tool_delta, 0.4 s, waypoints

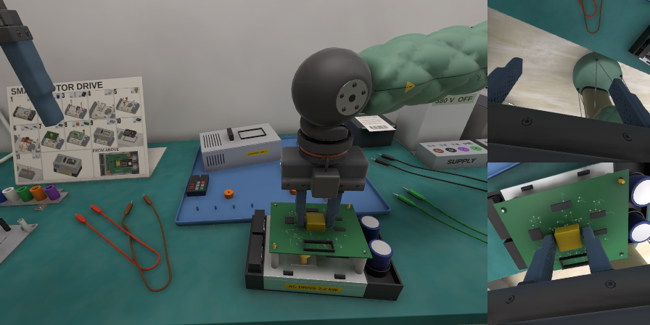R 96 291 285, 0 100 0, 99 0 -12, 35. L -255 68 216, 0 100 0, 99 0 16, 110. Camera 1251, -4 53 85, 100 7 0

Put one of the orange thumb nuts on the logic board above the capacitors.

R534463473 L499500500
